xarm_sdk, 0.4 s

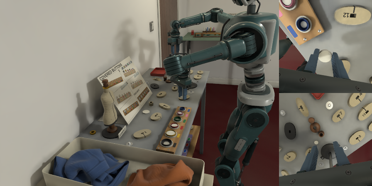R 498 -331 214, 0 0 -100, -50 -86 -1, 38. L 352 73 65, 0 0 -100, 76 -65 0, 31. Base. Camera 66 1317 661, 38 -83 -40, -92 -38 -8
right.set_servo_cartesian([498.2, -330.5, 214.3, -179.7, -0.1, -30.2])
right.set_gripper_position(291)
left.set_servo_cartesian([351.9, 72.5, 64.5, 179.8, 0.0, 49.3])
left.set_gripper_position(238)
base.move(0.0, 0.0, 0.0)

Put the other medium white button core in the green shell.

right.set_servo_cartesian([498.0, -330.3, 214.5, -179.7, -0.2, -30.2])
left.set_servo_cartesian([345.2, 162.1, 81.6, 180.4, 0.0, 49.3])
left.set_gripper_position(0)
